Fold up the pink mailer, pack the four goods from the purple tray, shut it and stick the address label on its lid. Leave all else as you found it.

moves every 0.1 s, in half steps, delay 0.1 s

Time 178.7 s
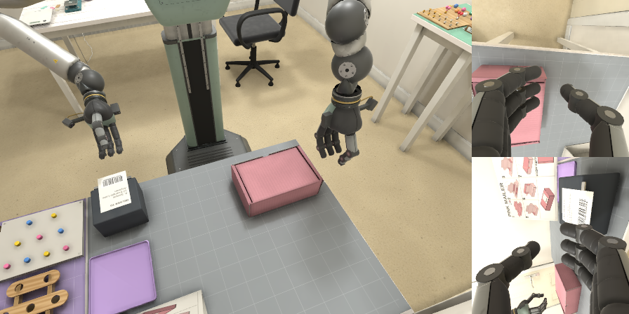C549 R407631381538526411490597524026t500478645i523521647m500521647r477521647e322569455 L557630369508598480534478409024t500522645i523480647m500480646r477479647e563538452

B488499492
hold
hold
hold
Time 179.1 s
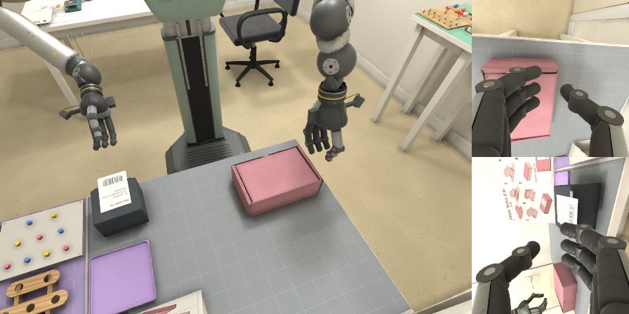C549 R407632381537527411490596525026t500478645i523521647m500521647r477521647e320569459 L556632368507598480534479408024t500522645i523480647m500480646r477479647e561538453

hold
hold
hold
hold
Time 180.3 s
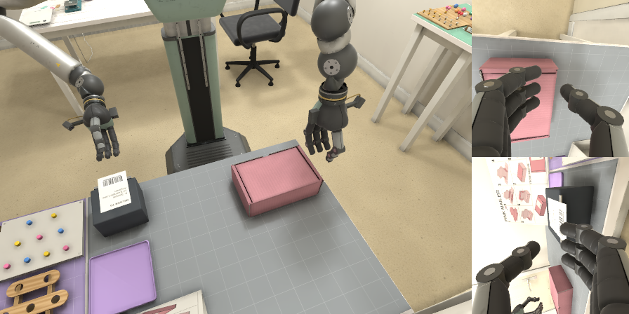C549 R407643376537526411490597524026t500478645i523521647m500521647r477521647e324575454 L556631369508598480534479408024t500522645i523480647m500480646r477479647e562538454

R507536475
R509522476
R511508476
R513498475
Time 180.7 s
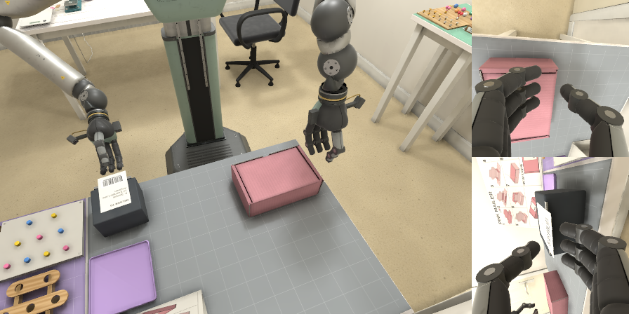C549 R409647370537526411490597524026t500478645i523521647m500521647r477521647e328579450 L555631369508598480534479408024t500522645i523480647m500480646r477479647e562538454

R513496475
R508498483
hold
hold
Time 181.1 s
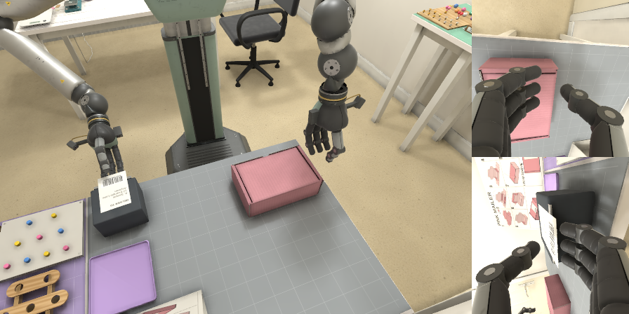C549 R410647367537526411490596524026t500478645i523521647m500521647r477521647e329579448 L555631369508598480534479408024t500522645i523480647m500480646r477479647e562538454

Ri500499500m500499500r500499500
Rt500504500i500495500m500495500r500495500
hold
Rt500504500i500495500m500495500r500495500
Rt500504500i500495500m500495500r500495500
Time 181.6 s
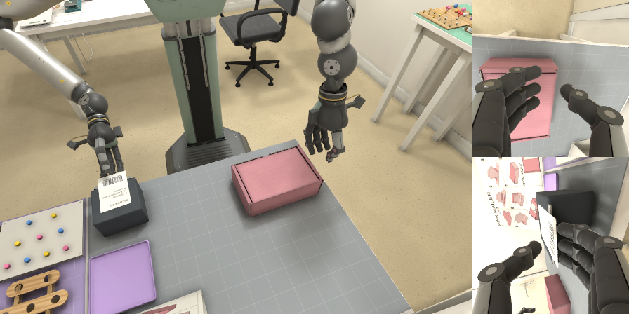C549 R410647367537526411490596524018t500481645i523516647m500517647r477517647e329579448 L556631369508598480534479408024t500522645i523480647m500480646r477479647e562538454

Rt500504500i500495500m500495500r500495500
Rt500504500i500495500m500495500r500495500
Rt500504501i500495500m500494500r500495500
Rt500504501i500495500m500494500r500495500
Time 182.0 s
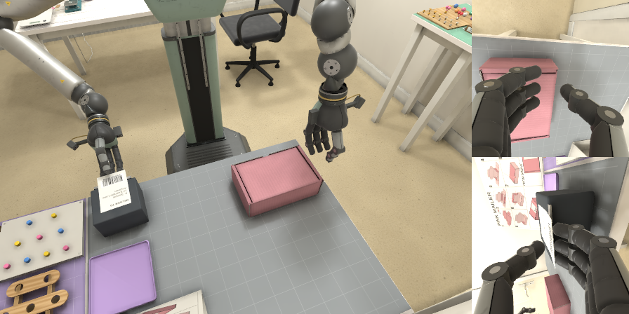C549 R410647367537526411490596524009t500485645i523511647m500511647r477511647e329579448 L556631369508598480534479408024t500522645i523480647m500480646r477479647e562538454

Rt500504500i500495500m500494500r500494500
Rt500506500i500494500m500495500r500494500
Rt500506500
Rt500505500
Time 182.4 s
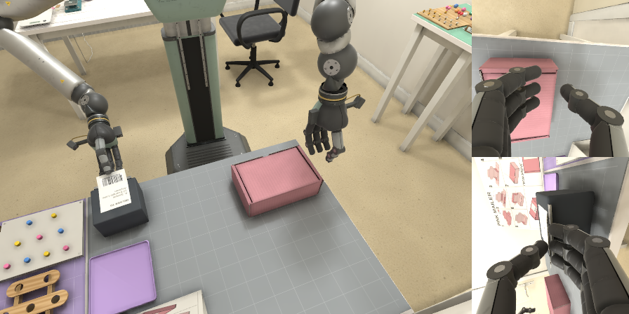C549 R410647367537526411490596524000t500489645i523505647m500506647r477505647e329579448 L555631369508598480534479408024t500522645i523480647m500480646r477479647e562538454

Rt500502499i500499499m500498499r500499499
Rt500504497i500498499m500496498r500498499
Rt500505497m500495498r500498499
Ri500497499m500494498r500497499
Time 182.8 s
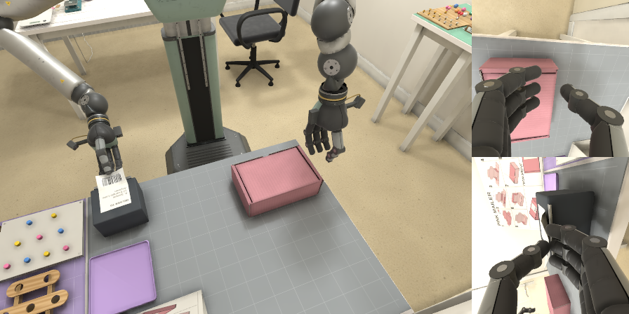C549 R410647367537526411490596524000t500491645i523503646m500506647r477503646e329579448 L556631369508598480534479408024t500522645i523480647m500480646r477479647e562538454

hold
hold
hold
hold
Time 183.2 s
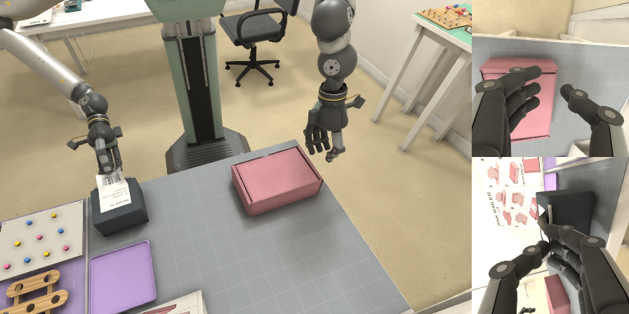C549 R410647367537526411490596524000t500491645i523501645m500505647r477502646e329579448 L555631369508598480534479408024t500522645i523480647m500480646r477479647e562538454

L502498504
R502496504
R502482504
R502464504
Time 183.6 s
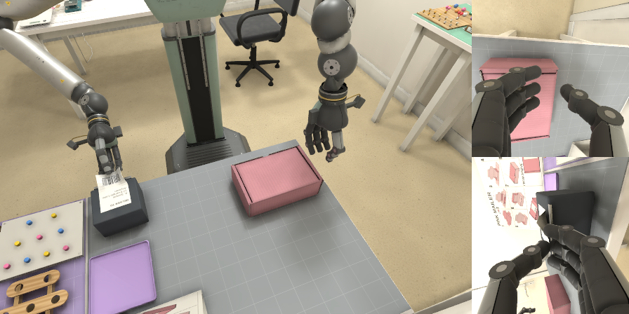C549 R410646367537526411490596524000t500491644i523501645m500506648r477501646e328578448 L556631369508598480534479408024t500522645i523480647m500480646r477479647e562538454

R498452510
R494446518m500494497
R490440528
R486436539
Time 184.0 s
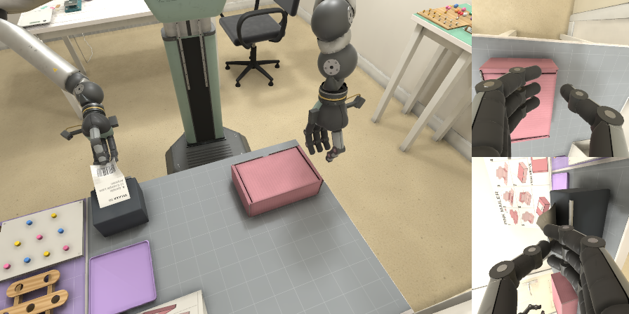C549 R408633372537526411490596524000t500492644i523501645m500506647r477501646e323572454 L556631369507598480534479408024t500522645i523480647m500480646r477479647e562538454

R489456531t500503499
R497482514
R501496502
hold
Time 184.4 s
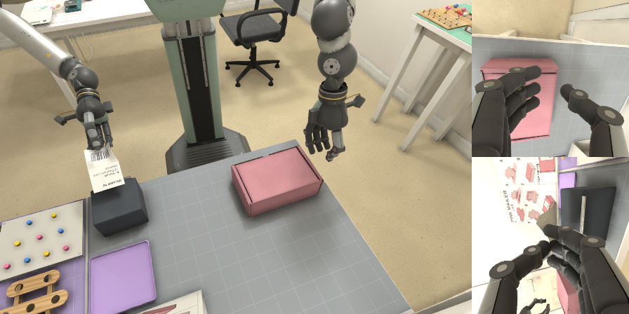C549 R407629374537526411490596524000t500492644i523501645m500506647r477501646e320569459 L556631369508598480534479408024t500522645i523480647m500480646r477479647e562538454

hold
hold
R500498504
R500498504
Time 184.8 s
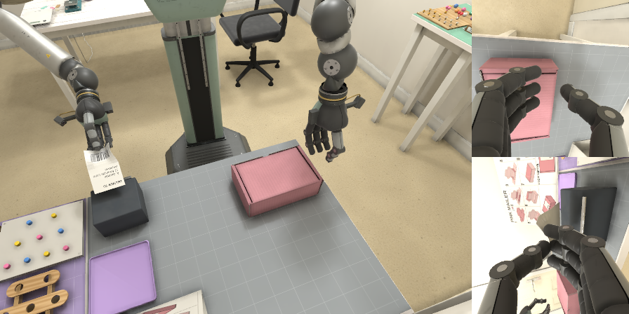C549 R407629374537526411490596524000t500492644i523501645m500506647r477501646e320569459 L556631369508598480534479408024t500522645i523480647m500480646r477479647e562538454

hold
hold
R546496502501500502500
R591494500503500503500m500493497e543534427
R613494500507500501500e560540411
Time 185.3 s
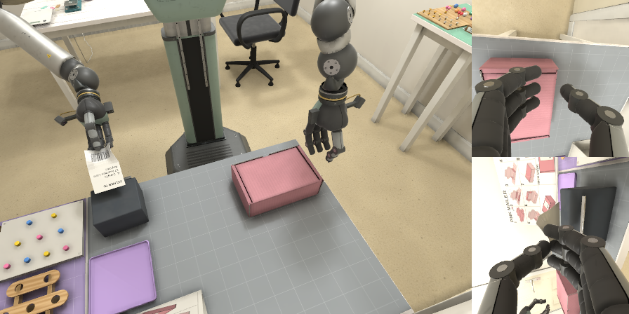C549 R413629374537527411490596525000t500492644i523501645m500506647r477501646e324573452 L555630369508598480534479408024t500522645i523480647m500480646r477479647e562538454

R612494498508502503500
R611494500506502504500
R612492502506502504500
R607492502505502502500e588530426
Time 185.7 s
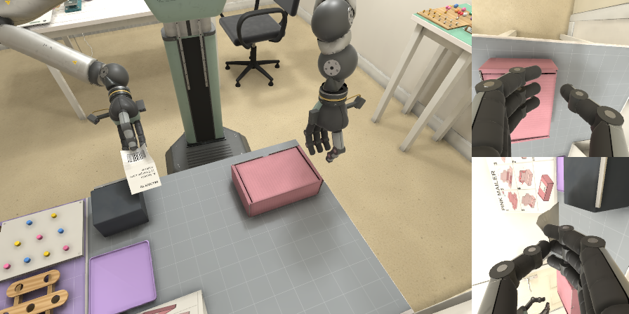C549 R440628373535533412488594531000t500492644i523501645m500506647r477501645e340582435 L556631369507598480534479408024t500522645i523480647m500480646r477479647e562538454

R609492501505500502500
R608494499505502502500
R611494500505502502500
R610494503506500504500
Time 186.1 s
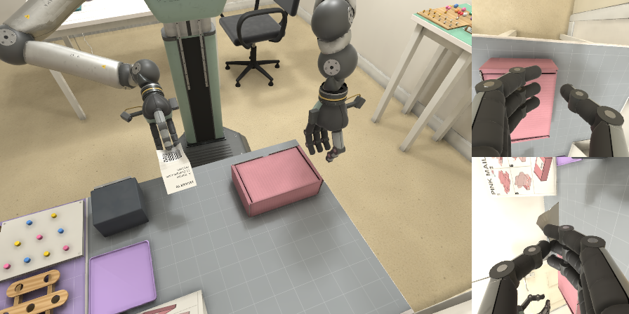C549 R464627372533537413487593535000t500492644i523501645m500506647r477501645e361588421 L556631369507598480534479408024t500522645i523480647m500480646r477479647e562538454

R606494503508500503500
R608494504507502501500
R606494503505502502500
R610494503505500502500
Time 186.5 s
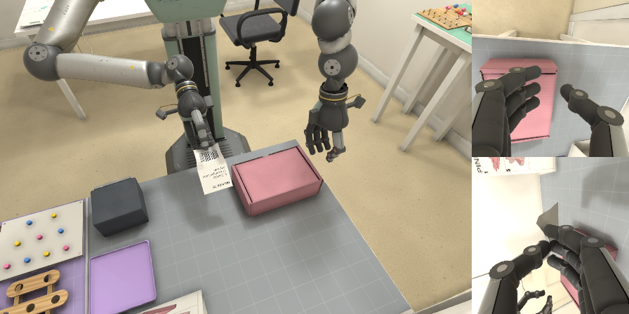C549 R484626372532542415485591539000t500492644i523501645m500506647r477501645e381598418 L556631369508598480534479408024t500522645i523480647m500480646r477479647e562538454

R607496502508500503500
R608498504510500504500
R607500506512500503500
R606504509515500504500
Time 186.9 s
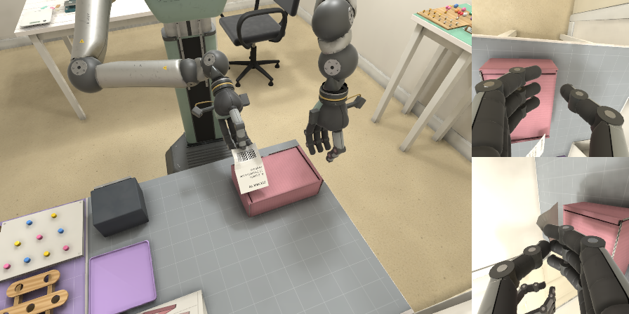C549 R508626372530549418483587545000t500492644i523501645m500506647r477501645e404608422 L556631369507598480534479408024t500522645i523480647m500480646r477479647e562538454

R601506513518500506500
R561504511
R519498505503498501500
hold
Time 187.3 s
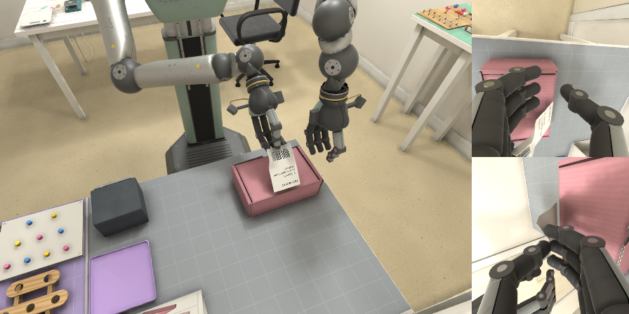C549 R525628373528557423480582554000t500492644i523501645m500506647r477501645e420611428 L556631369507598480534479408024t500522645i523480647m500480646r477479647e562538454

hold
hold
hold
R498498501
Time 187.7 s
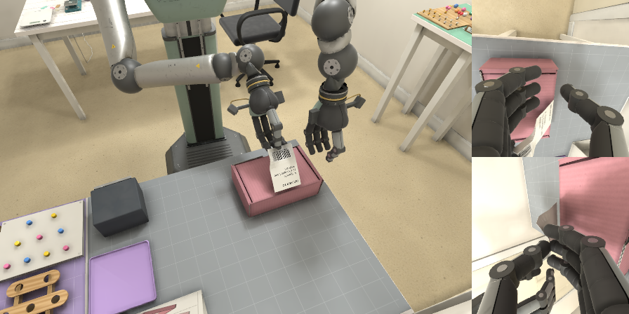C549 R525628373528557423480582553000t500492644i523501645m500506647r477501645e420612428 L556631369507598480534479408024t500522645i523480647m500480646r477479647e562538454

hold
R496496500
hold
hold
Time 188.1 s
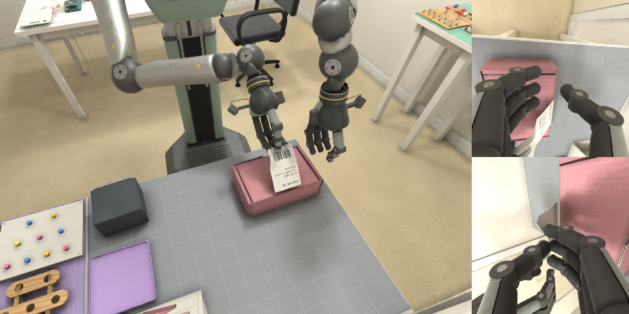C549 R525628373528557423480582553000t500492644i523501645m500506647r477501645e420612428 L556631369507598480534479408024t500522645i523480647m500480646r477479647e562538454

hold
R493518509505502502500 L464506476
R488536518512502503500 L429514452
R486542519512500503500 L410518443
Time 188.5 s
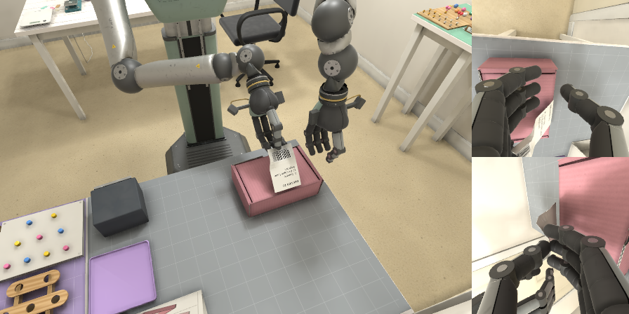C549 R524630374527559424480580556000t500492644i523501645m500506647r477501645e420614430 L551632366507598480534479408024t500522645i523480647m500480646r477479647e555540449

R488538518510500502500 L414520445500502500500
R491536519505500502500 L431528460
R494532518505500502500 L448536474
R496518510 L467538488
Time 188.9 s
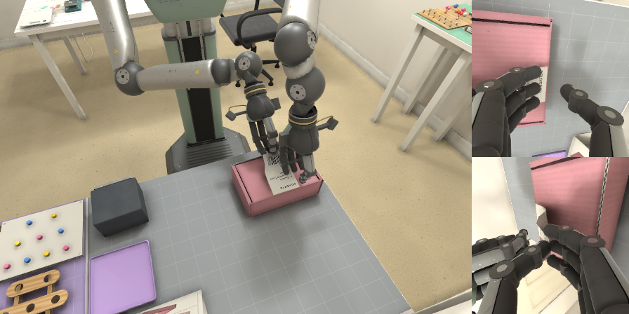C549 R522640378526565429478576561000t500492644i523501645m500506647r477501645e419618433 L534639354507598481533480408024t500522645i523480647m500480646r477479647e538548441

L480540498
L492538501
Rt500502499m500494497 L497536503
Rt500501500m500498499 L499520503
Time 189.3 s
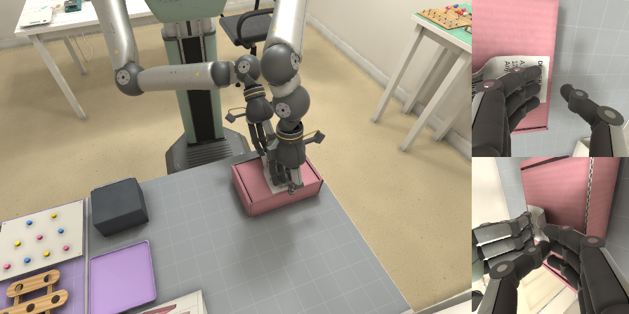C549 R522641379526566429478575562000t500492644i523501645m500506647r477501645e419618433 L532646353507598480533479408024t500522645i523481646m500481646r477480646e535554439

Rt500499500m500501500 L500516504
Ri500501500r500501500 Li500497501m500498501
Rt500499500i500502500m500501500r500502500 Lr500497501
Rt500498500m500501500 Li500496502m500497502r500497502
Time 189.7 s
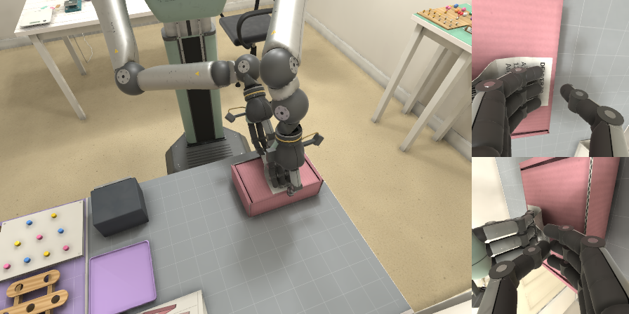C549 R522641379526566429478575562000t500491645i523501645m500507648r477502645e419618433 L531647354507598480533479408022t500522645i523482645m500482645r477481646e534554439

Rt500496500i500504500m500504500r500504500 Lm500496502
Rt500493500i500510501m500509499r500510501 Li500495502r500496502
Rt500490500i500513501m500513498r500513501
Rt500490500i500513501m500514497r500513501 Li500494502m500495502r500496502
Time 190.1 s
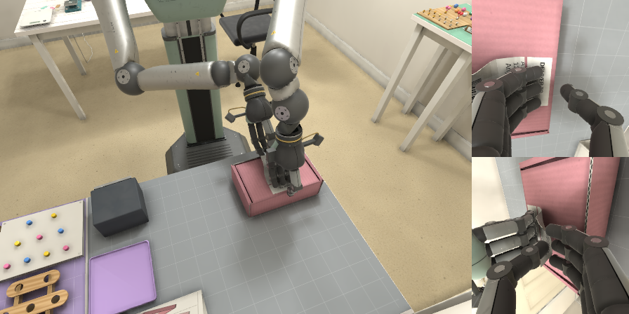C549 R522641379526566429478575562008t500487645i523507646m500512648r477508646e419618433 L531646354507598480533479408023t500522645i523482646m500481646r477481646e534554439

Rt500493500m500512497 Lr500495502
Rt500497500i500505500m500504499
Rm500498501 Li500494502m500495502
Rr500501500 Lr500495502
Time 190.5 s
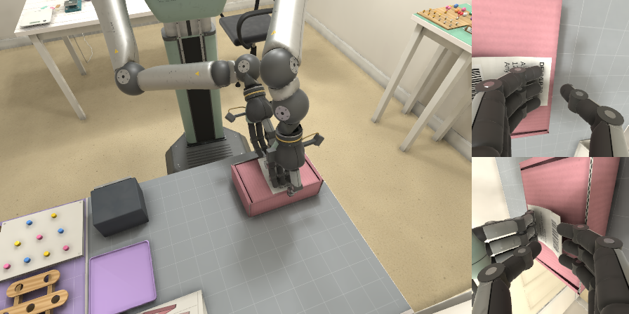C549 R522641379526566429478576562027t500479645i523518646m500523645r477518647e419618433 L531646353507598480533479408023t500522645i523481646m500481646r477481646e534554439

R500500500m500496501 Li500493502
Li500493503m500494503
R499500503
R495498513503500501500 Li500493503r500494503
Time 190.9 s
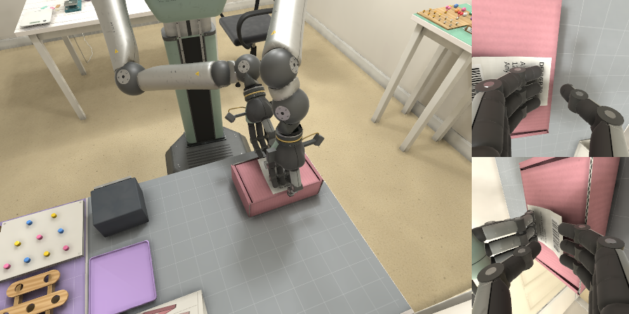C549 R522641379526566429478575562023t500479645i523518646m500519646r477519647e419618433 L532646353507598480533479408024t500522645i523480646m500480647r477480647e534554439

R491498524 Li500493502r500495502
R490498528503500503500 Lm500494502
R491500525505500502500 Li500493502r500495502
R494498518
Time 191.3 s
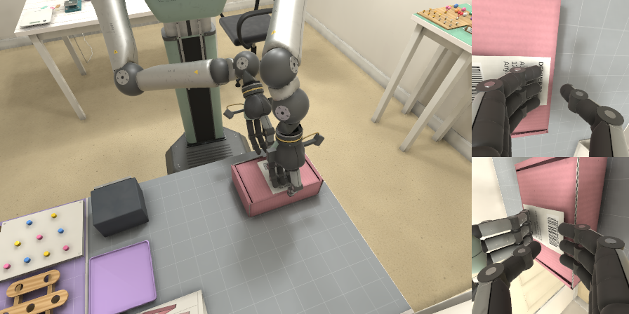C549 R520641384525568431477574563022t500479645i523518646m500519646r477519647e418620434 L532646353507598480533479408024t500522645i523480647m500480647r477480647e534554439

Li500492502
R498500501
Lr500494501
hold
hold
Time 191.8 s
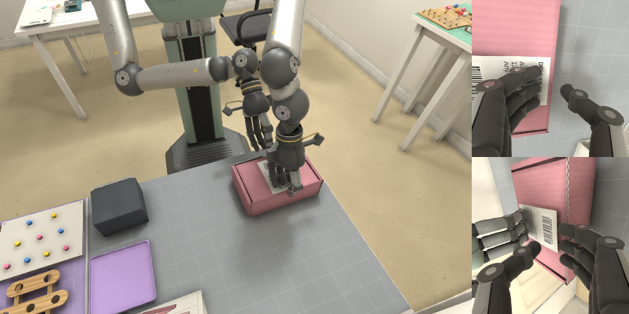C549 R519641385525568431477573564022t500479645i523518646m500519646r477519647e417620435 L532646353507598480533479408024t500522645i523480647m500480647r477479647e534554439

R500500500
Lm500494501
hold
R500500500 Li500492501r500495501
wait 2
R472494475503498503500 Li500492502m500494502r500496502
R449490452508494503500
R456492443510484504500
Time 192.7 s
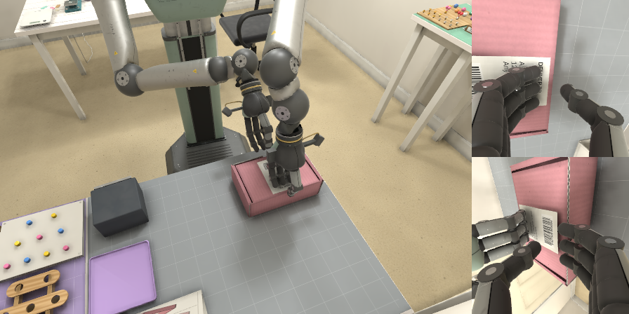C549 R514640380525571434475571566022t500479645i523518646m500519646r477519647e415623438 L532646353507598480533479408025t500522645i523479646m500479646r477479646e534554439

R476498443510472504500e522542562
R487502445509468507500e545530559
R488504446509468507500e552512541
R489506455508472503500e544496516 Li500493503
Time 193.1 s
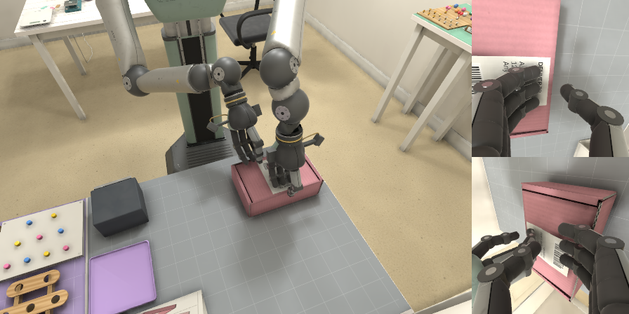C549 R511640369534576445459565564022t500479645i523518646m500519646r477519647e423630449 L532646353507598480533479408025t500522645i523479646m500479646r477479646e534554439

R491514463505478502500 Lr500496502
R495526478503488503500
R498532494e487496486 L498516510m500494502
R498522501 L491518525
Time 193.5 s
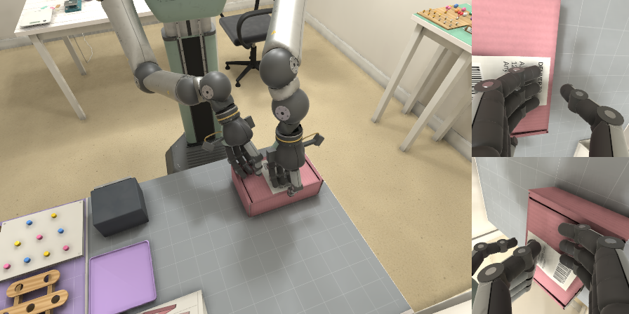C549 R509645363539579453449561561022t500479645i523518646m500519646r477519647e425628449 L532646353507598480533479408025t500522645i523479647m500479646r477479647e534554439

Ri500502501 L485516546r500496502
L482516555m500494503
Ri500505502m500501501 L481514558m500493503r500494502
Ri500506502r500502501 L481514558i500490503r500493502
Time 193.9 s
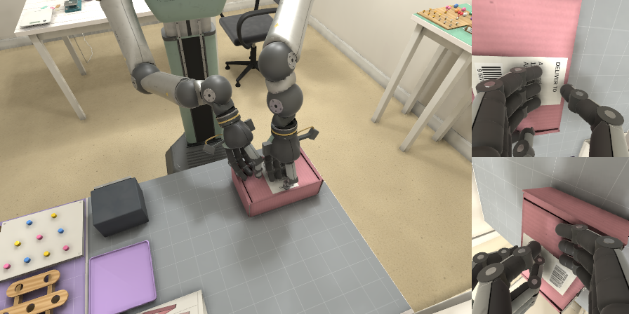C549 R509646364539579453449561561021t500479645i523515646m500518646r477518646e425628448 L529646361507598479533478408022t500522645i523482646m500482646r477482646e545550443

Ri500506502m500502501 L479516559i500489503
Ri500507502 L480516556m500490502r500492502e527494512
R498504496t500499500i500509501m500504500r500504500 L482508554i500489502
R499472483t500495500i500513501m500508500r500509500e508484479 L493474535m500490502
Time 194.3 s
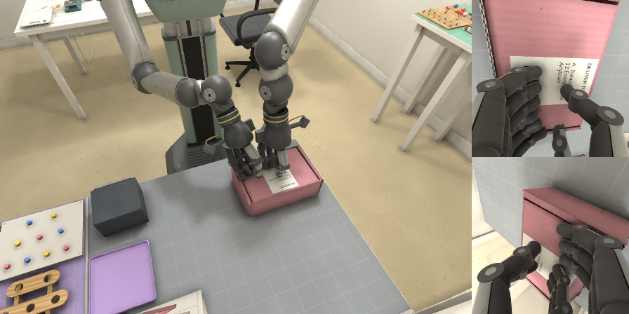C549 R509645363539579453449561561022t500479645i523517646m500518647r477518647e425628448 L525647372507598479533478408023t500522645i523481647m500481647r477480647e552546446

R496438469499504498500t500492500i500518501m500513500r500513500 L509436511t500501500i500489502m500491502r500493502
R474420459500516500500t500489500i500515500m500512500r500512500 L525426498t500505500i500496499m500496499r500496499
R450432460503526501500t500488500m500511500r500510500 L538446501t500508500m500498498r500496498
R436440458503532501500t500490500i500504499 L546462500t500511500i500498498m500496498r500495498
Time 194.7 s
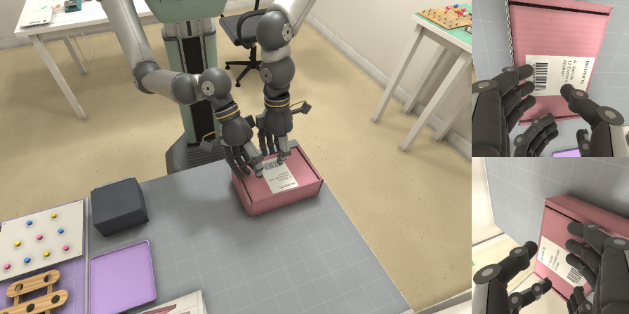C549 R504632355534580450456560566045t500470645i523535647m500532647r477532647e428623442 L529635374507598480533479408036t500525645i523470648m500472648r477473648e556539450

R436450458503534503500r500504500 L551472498t500512500i500494499m500493499r500492499
R460470473501522502500 L553478497
R483488490500508500500 L555478496
L553478497
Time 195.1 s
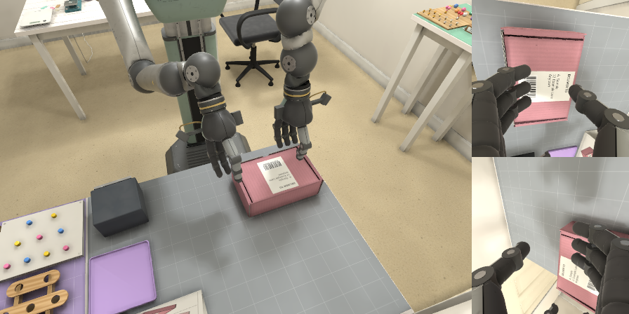C549 R495626349525581447466559574054t500464645i523536646m500535647r477535647e427620438 L541630373507598480533479408052t500536645i523465647m500465647r477466647e561537454

L554478499
R499498503 L553476497
L553478497
L551478498e499488503
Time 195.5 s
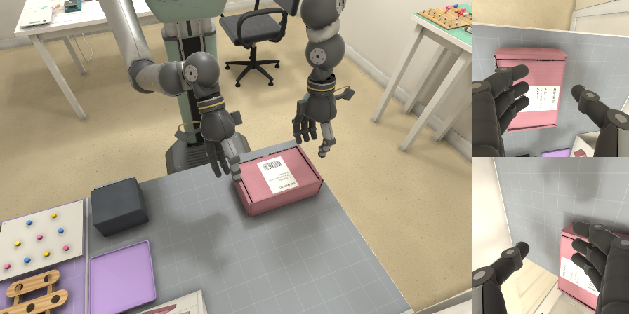C549 R495625349525581447466559573054t500463645i523536646m500535647r477535647e427620438 L553625372507598480533479408054t500537645i523465647m500465647r477465647e564536456

L549478499e498490501
L528484499
hold
L499498503
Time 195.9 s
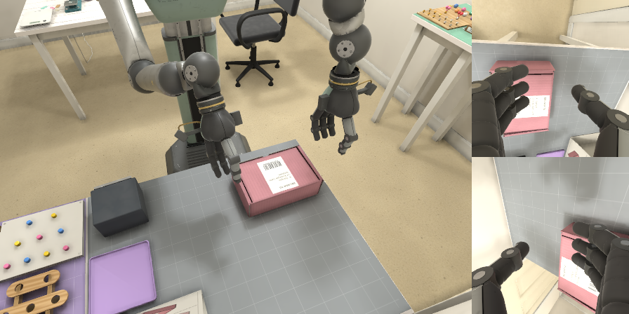C549 R495626349525581447466559573054t500463645i523536646m500535647r477535647e427620438 L560622371507598480533479408054t500537645i523465647m500465647r477465647e565534457

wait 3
R497498503 L496498502
L494498501
hold
hold
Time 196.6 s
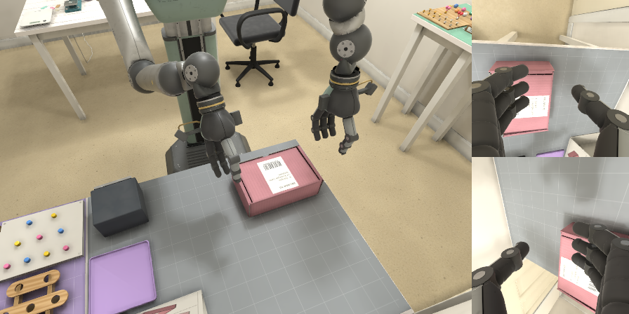C549 R495626349525581447466559573054t500463645i523536646m500535647r477535647e427620438 L560622371507598480533479408054t500537645i523465647m500465647r477465647e564534457

hold
hold
hold
hold
